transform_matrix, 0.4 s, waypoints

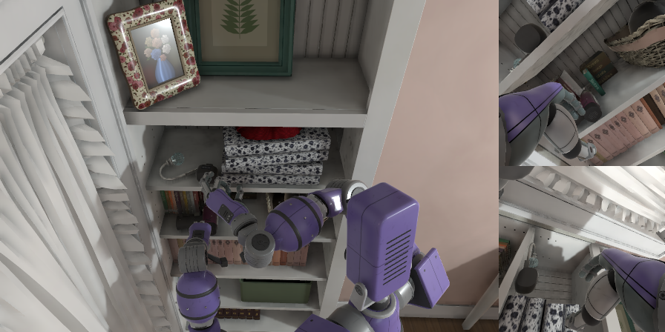R 428 127 1568, 69 -72 -10, 69 60 41, 69, tips 15 5 124, 24 89 125, 6 89 125, -10 40 66. L 495 174 1282, 28 -17 -95, -68 66 -32, 53, tips 15 -13 124, 21 -81 126, 4 -81 126, -12 -81 121. Camera -147 557 2285, 55 -50 -68, -68 -73 -1
right matrix: 0.237 0.687 0.687 0.428 0.351 0.599 -0.720 0.127 -0.906 0.412 -0.099 1.568; gripper: 0.069; thumb: 0.015 0.005 0.124; index: 0.024 0.089 0.125; middle: 0.006 0.089 0.125; ring: -0.010 0.040 0.066
left matrix: -0.673 -0.684 0.280 0.495 -0.736 0.656 -0.166 0.174 -0.070 -0.318 -0.945 1.282; gripper: 0.053; thumb: 0.015 -0.013 0.124; index: 0.021 -0.081 0.126; middle: 0.004 -0.081 0.126; ring: -0.012 -0.081 0.121

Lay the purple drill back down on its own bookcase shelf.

done
